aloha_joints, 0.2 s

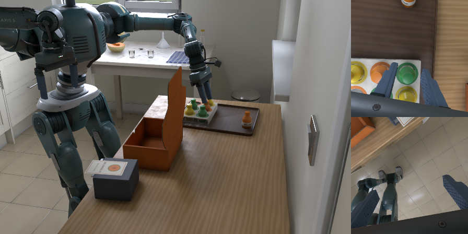R joints -3 114 15 121 117 -87 34, 336 -357 1138, 0 0 -100, 0 -100 0, 110. L joints 87 43 -97 96 71 -72 62, 549 203 962, 31 2 -95, 8 -100 0, 40. Torso joints 446. Base. Camera 1224 -1067 1536, -50 76 -42, 84 54 -1
[1.522, 0.744, -1.696, 1.669, 1.237, -1.253, 1.074, 0.37, -0.055, 1.997, 0.266, 2.104, 2.038, -1.521, 0.590, 1.00, 0.446, 0.000, 0.000, 0.000]

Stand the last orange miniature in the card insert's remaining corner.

[1.514, 0.681, -1.694, 1.467, 1.224, -1.164, 0.957, 0.37, -0.055, 1.999, 0.269, 2.099, 2.042, -1.524, 0.588, 1.00, 0.445, 0.000, 0.000, 0.000]
